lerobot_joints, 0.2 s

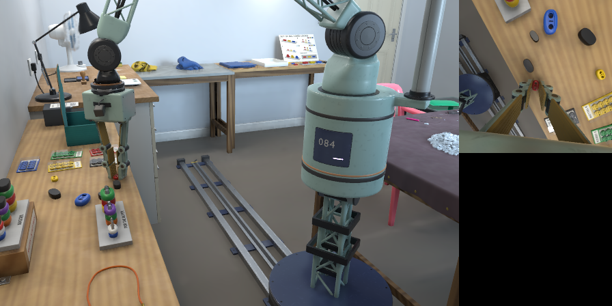R joints 39 51 106 0 23 -60, 623 -477 26, 0 0 -100, 37 -93 0, 20. Torso joints 222. Base. Camera 1313 403 485, -77 -53 -35, -57 82 0
{"j1.pos": 38.7, "j2.pos": 50.7, "j3.pos": 105.7, "j4.pos": -0.4, "j5.pos": 23.4, "j6.pos": -60.0, "grip.pos": 11, "t1.pos": 222.5, "forward.pos": 0.0, "left.pos": 0.0, "turn_left.pos": 0.0}

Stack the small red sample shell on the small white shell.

{"j1.pos": 38.6, "j2.pos": 50.3, "j3.pos": 105.8, "j4.pos": -0.4, "j5.pos": 23.7, "j6.pos": -60.1, "grip.pos": 6, "t1.pos": 222.5, "forward.pos": 0.0, "left.pos": -0.1, "turn_left.pos": 0.0}
